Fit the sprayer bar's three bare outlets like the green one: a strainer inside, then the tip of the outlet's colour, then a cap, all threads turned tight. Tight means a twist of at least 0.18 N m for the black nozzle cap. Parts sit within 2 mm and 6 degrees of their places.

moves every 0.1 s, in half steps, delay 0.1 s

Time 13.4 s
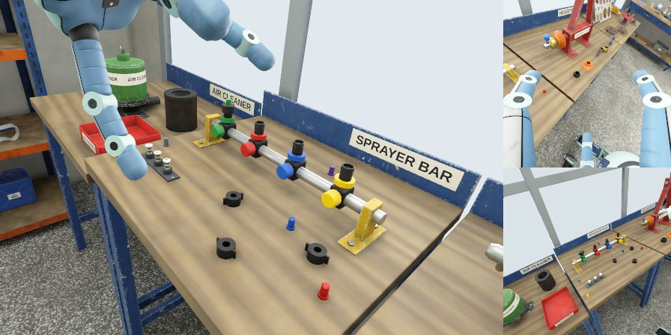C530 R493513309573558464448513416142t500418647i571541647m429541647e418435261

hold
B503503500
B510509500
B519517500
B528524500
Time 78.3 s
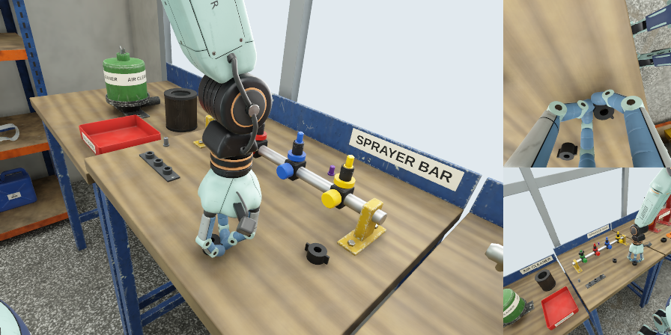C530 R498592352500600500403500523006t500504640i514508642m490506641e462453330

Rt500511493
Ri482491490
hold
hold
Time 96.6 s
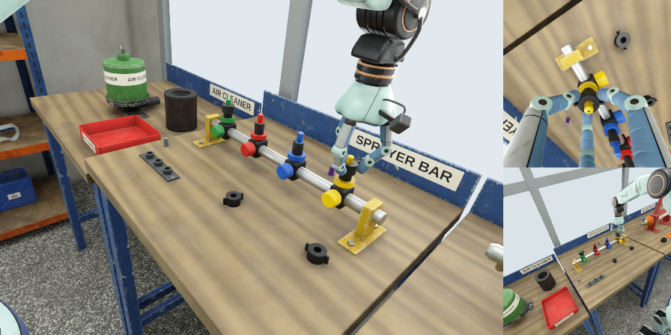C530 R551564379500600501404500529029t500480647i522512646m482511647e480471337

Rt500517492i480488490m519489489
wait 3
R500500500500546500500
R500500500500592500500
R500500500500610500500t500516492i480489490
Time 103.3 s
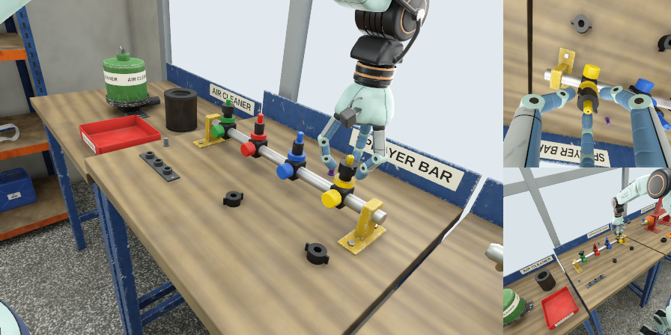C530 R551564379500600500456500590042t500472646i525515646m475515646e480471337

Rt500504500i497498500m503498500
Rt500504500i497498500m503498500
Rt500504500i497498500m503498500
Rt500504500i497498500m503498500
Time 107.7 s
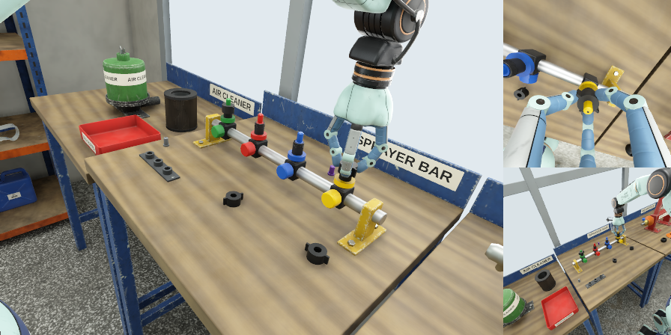C530 R550564378499600499558500419028t500478646i522510646m484511645e480471337

Rt500493500i505504500m493503500
Rt500492501i505505501m492503501
Rt500492501i502503501
R500500500t500492501i502502501m495502502
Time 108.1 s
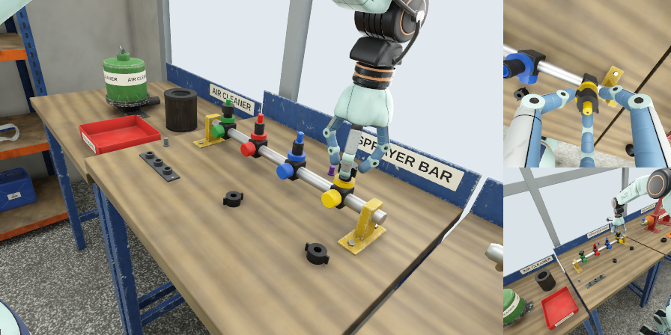C530 R550565378499600499558500418042t500471646i527515646m477514645e480471337

R500482498500494500500t500495500i502502500m495503501
R498458496500488500500t500498500i502502500
R488446477500462500500
R476452450500428500500
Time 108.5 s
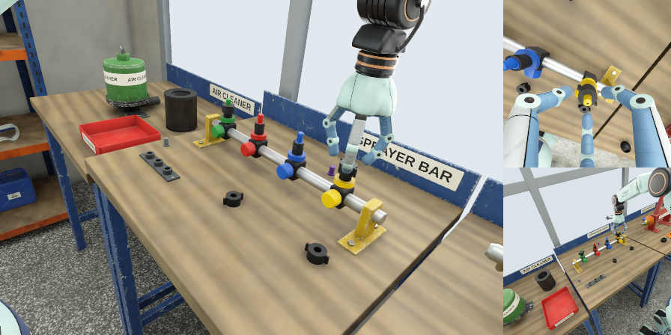C530 R549559377499600499564500423051t500465646i529517647m472517647e479469337

R467472430502410500500
R460498423500404500500
R462530427500402500500
R469554436500402500500
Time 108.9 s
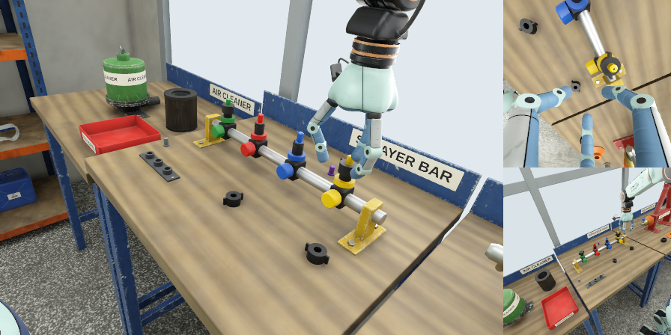C530 R542555362500600500598500480052t500466646i529517647m471517647e471458329

R478574452500402500500
R483582467498402500500
R489584481498412500500
R495580490500426500500
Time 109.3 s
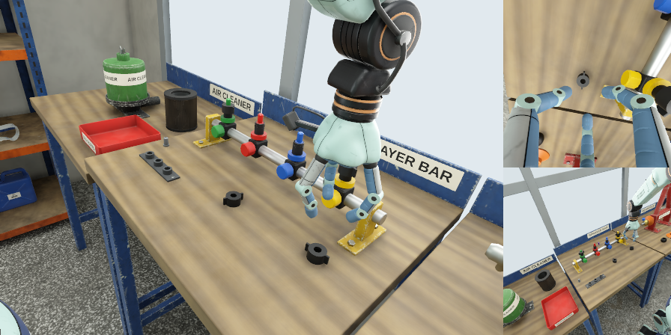C530 R537571353500600500587500550052t500466646i529517647m471517647e471457326

R498564496500452500500
R500540498500480500500
R500520500
R500510500
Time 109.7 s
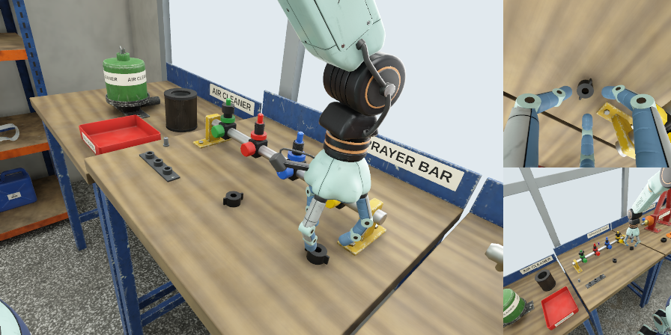C530 R537583352500600500569500573052t500466646i529517647m471517647e477462328

hold
hold
R496520498500502500500t500502500i498499500m502498500
R492540497500504500500t500503499i496497499m504497499
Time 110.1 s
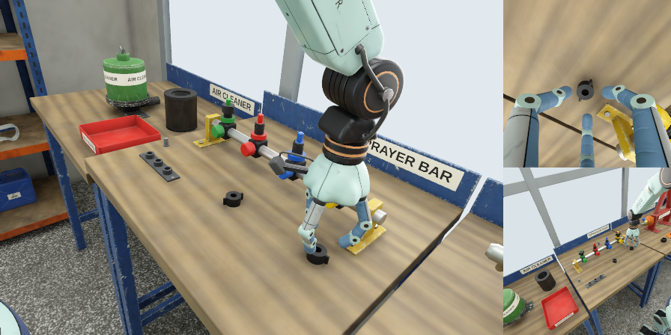C530 R537584352500600500569500572052t500466646i529517647m471517647e477463328

R496538496t500510497i487492495m513492495
R500524498t500503500i496497499m505497499
R500512500t500509498i490494497m511494497
R498504500t500496502i506504503m494504503
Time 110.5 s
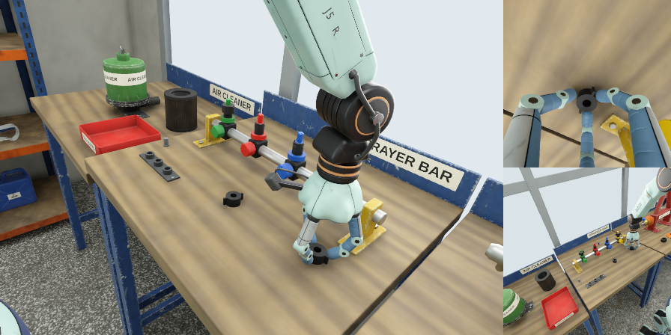C530 R536592351500600500570500571035t500472645i521512644m479512644e480466329

hold
Rt500501500i499499500m501499500
Rt500513496i485491494m516491494
Rt500504500i497498500m503498500
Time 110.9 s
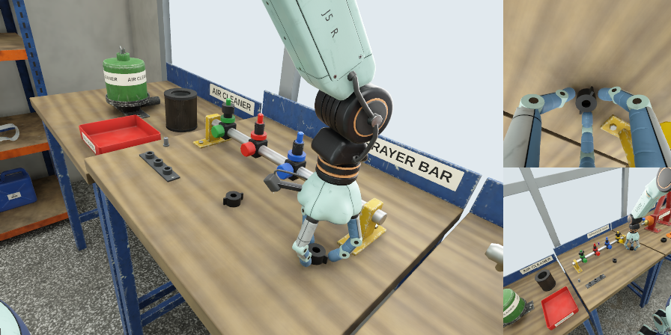C530 R536592351500600500570500571036t500473646i522513645m479513646e480466329

Rt500497502i503502502m497501502
Rt500505498i493496497m507496497
Rt500516493i481489490m519489490
Rt500521490i475486485m524486485
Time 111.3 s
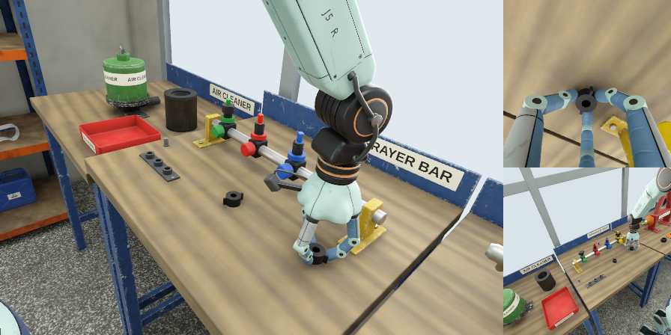C530 R536592351500600500570500571027t500476645i518510645m483510645e480466329

Ri477487486
Rt500518492i478488487
hold
hold
R500476500500482500500
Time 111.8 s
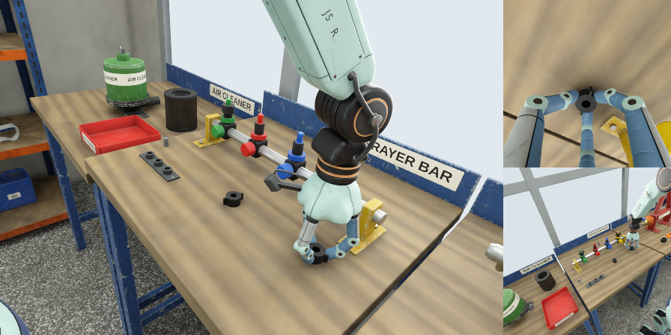C530 R536592351500600500570500571025t500477645i517510644m483510645e480466329

R500450502500460500500
R500430506500436500500
R499424512500418500500
R498422522500408500500
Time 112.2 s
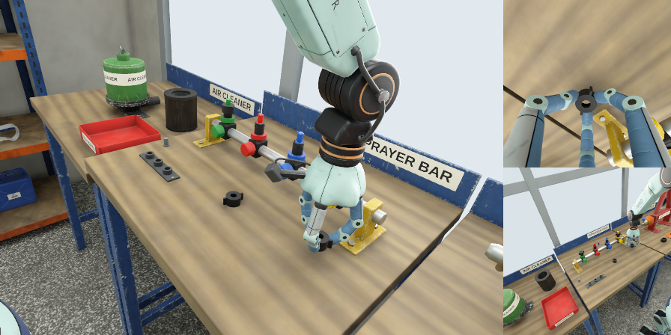C530 R536582352500600500548500588025t500477645i517510644m483510645e476461328

R496424530500406500500
R497428538500406500500
R496434546500408500500
R494440557498406500500
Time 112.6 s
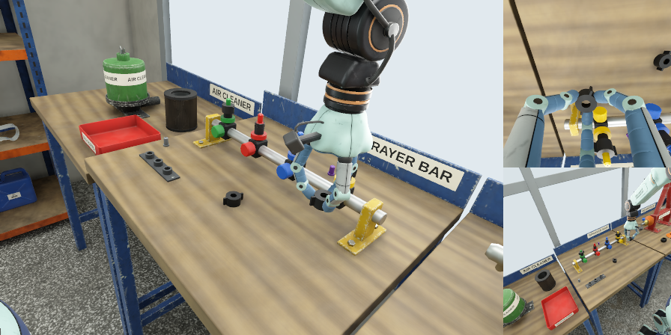C530 R535566358501600500480500598025t500477645i517510644m483510645e469456327

R495448563498406500500
R493456571500406500500
R492466575500408502500
R492474577500408502500
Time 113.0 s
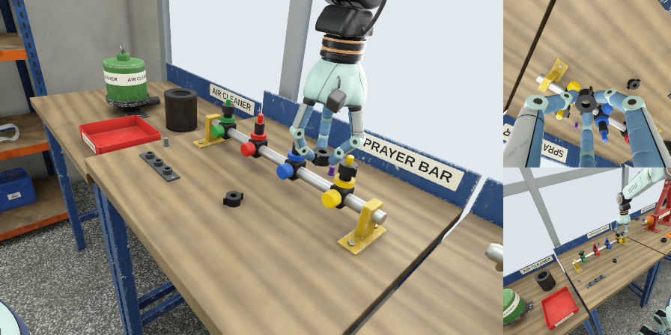C530 R534554372501600500421501561025t500477645i517510644m483510645e466455330

R494482579502406500500
R492492581502404500500
R492500581502408500500
R493516571500422500500
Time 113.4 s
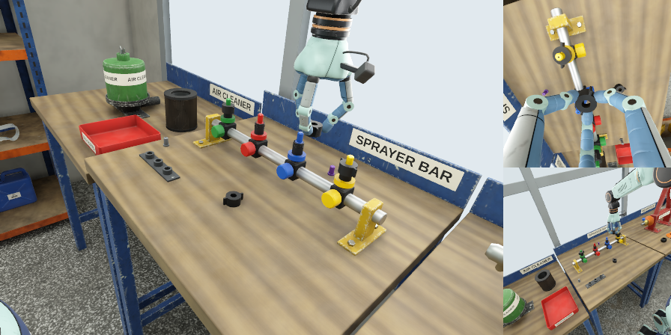C530 R532550389500600500400500494025t500477645i517510644m483510645e467460338

R494530555500440500500
R496532530502466500500
R499524508502490500500
R500514500
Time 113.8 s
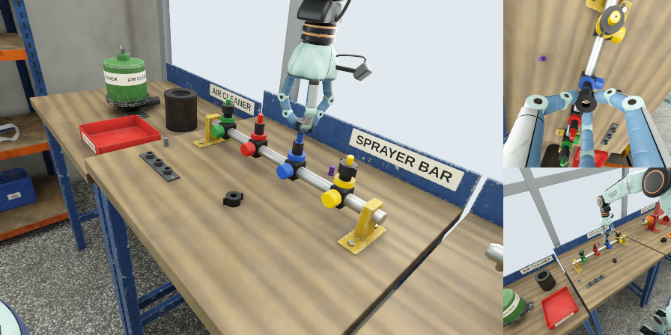C530 R531555401500600500413500451025t500477645i517510644m483510645e469466345

R500508500
hold
hold
hold
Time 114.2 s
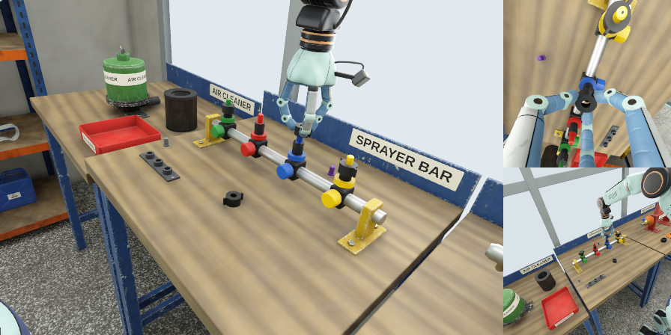C530 R531557401500600500413500451025t500477645i517510644m483510645e470467345

R500502498
R496506498
R494510498
R496510500
R500510500
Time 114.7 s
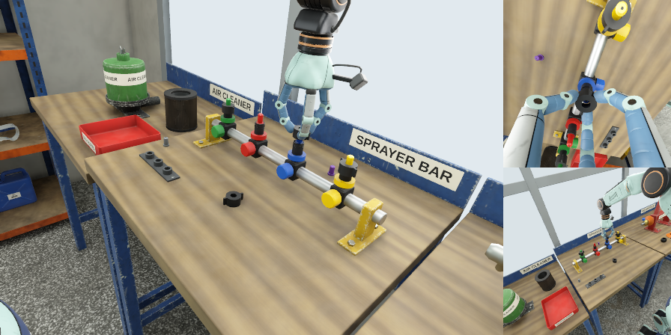C530 R530558401500600500413500451025t500477645i517510644m483510645e470466345

R500512500
R500512500
R500512500
R500512500
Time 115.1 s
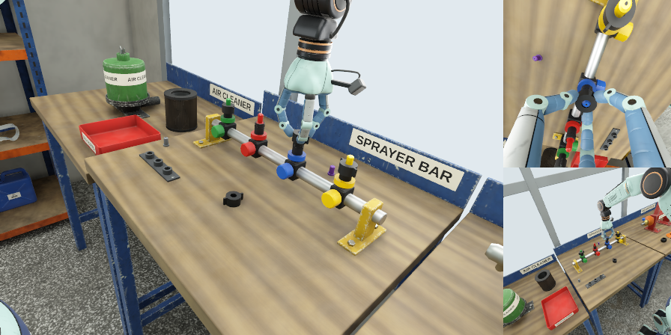C530 R530561401500600500413500451025t500477645i517510644m483510645e470467346

R500512500
R500512500
R500510500
R500510500
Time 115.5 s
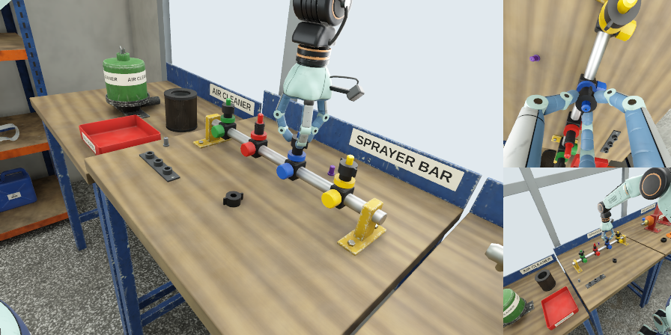C530 R530563401500600500413500451025t500478645i517510644m484510645e471468346

hold
R500500500
hold
hold
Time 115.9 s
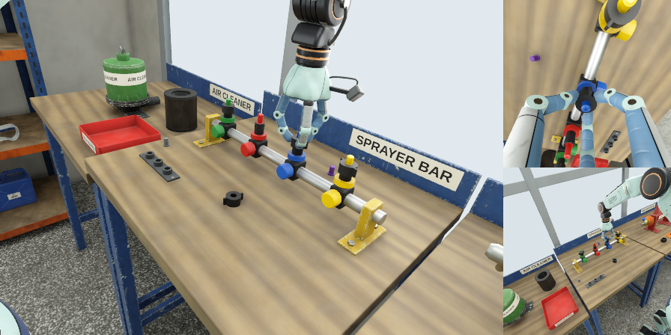C530 R530563401500600500413500451025t500478645i517510644m484510644e470468346

hold
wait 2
R502502500500510500500
R502502500500548500500i477488487m521486487
R500502500500586500500
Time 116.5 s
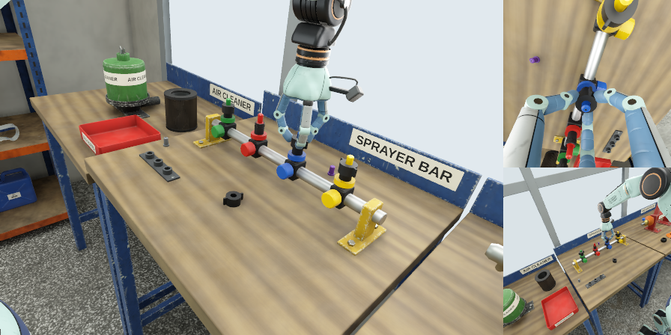C530 R530563401500600500409500458025t500478645i517510644m484510644e470468346

R500502500500602500500
R502502500500606500500
R502502500500606500500
R500502500500608500500
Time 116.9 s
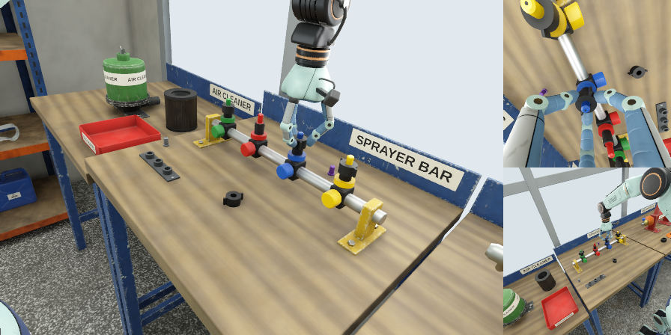C530 R530563401500600500405500531025t500478645i517510644m483510645e470468346

R500502498500608502500
R500504498500606502500
R500502498498608502500
R500502498498606500500
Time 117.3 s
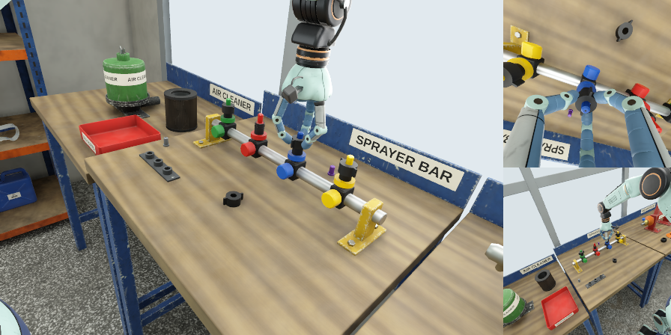C530 R530563401500600500456500590025t500478645i516510644m483510645e470468346

R500504498500604500500i479488487m523486486
R498502496500604500500
R498502496500608502500
R498504498500606502500
